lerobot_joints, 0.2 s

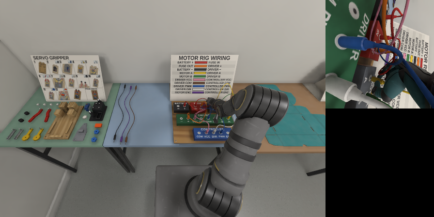R joints 27 35 4 115 -32 -27 -43, 556 -168 62, 45 -55 -70, 77 63 0, 2, tips 15 27 91, 16 46 93, 5 38 55. Torso joints 556. Base. Head 0 52. Camera 15 159 701, 62 0 -79, 0 -100 0
{"j1.pos": 26.6, "j2.pos": 34.6, "j3.pos": 4.4, "j4.pos": 115.0, "j5.pos": -32.5, "j6.pos": -27.1, "j7.pos": -42.6, "grip.pos": 2, "thumb_x.pos": 14.5, "thumb_y.pos": 27.2, "thumb_z.pos": 90.6, "index_x.pos": 15.7, "index_y.pos": 45.7, "index_z.pos": 92.7, "middle_x.pos": 5.0, "middle_y.pos": 37.7, "middle_z.pos": 55.2, "t1.pos": 555.6, "forward.pos": 0.0, "left.pos": 0.0, "turn_left.pos": 0.0, "pan.pos": 0.0, "tilt.pos": 52.0}

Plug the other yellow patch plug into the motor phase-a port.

{"j1.pos": 26.1, "j2.pos": 37.1, "j3.pos": 3.6, "j4.pos": 114.1, "j5.pos": -31.4, "j6.pos": -28.5, "j7.pos": -43.9, "grip.pos": 0, "thumb_x.pos": 16.7, "thumb_y.pos": 47.1, "thumb_z.pos": 79.5, "index_x.pos": 19.7, "index_y.pos": 26.1, "index_z.pos": 77.9, "middle_x.pos": 4.9, "middle_y.pos": 37.7, "middle_z.pos": 53.6, "t1.pos": 555.4, "forward.pos": 0.1, "left.pos": 0.0, "turn_left.pos": 0.0, "pan.pos": -0.1, "tilt.pos": 52.0}
